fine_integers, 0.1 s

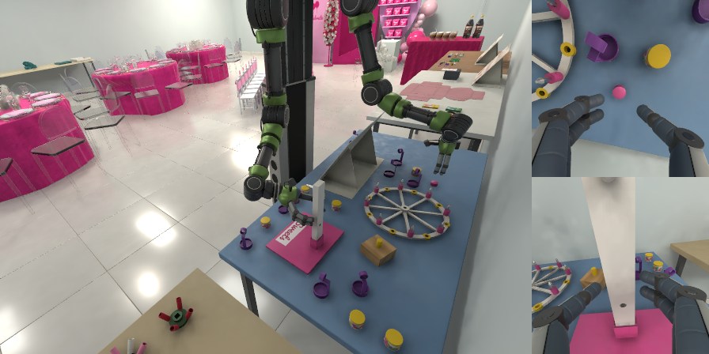R 460 -331 152, 94 24 -25, 25 -97 0, 52, tips 0 -35 145, 12 34 146, -12 34 146. L 513 340 92, 0 0 -100, -49 87 0, 44, tips 0 31 146, 12 -30 146, -12 -30 146. Base. Camera 937 -771 740, -73 41 -55, 53 84 -9
46011,-33128,15213,-23508,-3065,-18194,5172,0,-3473,14478,1152,3415,14636,-1152,3402,14626,51324,34041,9179,7870,-30402,-50,4390,0,3133,14561,1152,-2968,14630,-1151,-2967,14630,0,0,0

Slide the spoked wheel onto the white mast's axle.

45315,-33306,15346,-23509,-3064,-18194,5358,0,-3639,14479,1151,3447,14632,-1151,3454,14625,51341,34023,9170,7868,-30395,-62,4406,0,3078,14596,1151,-2977,14624,-1152,-2977,14623,1,-2,0
